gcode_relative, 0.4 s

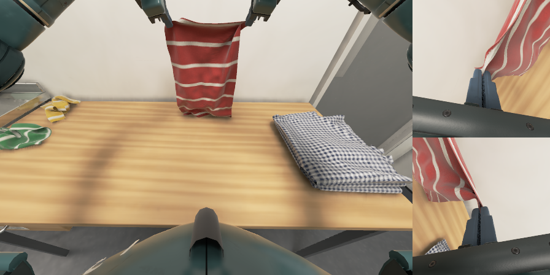R 676 -132 1243, 77 6 -63, 64 -9 77, 2. L 685 120 1238, 76 -14 -64, -65 -15 -74, 2. Base. Head 0 43. Camera 112 0 1278, 73 0 -68, 0 -100 0

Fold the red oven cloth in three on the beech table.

T1 G91 G1 X-57.3 Y0.4 Z-39.3 A0.1 B5.2 C0.4 S0.0
T2 G91 G1 X-58.3 Y1.4 Z-39.6 A0.3 B5.4 C-1.1 S0.0
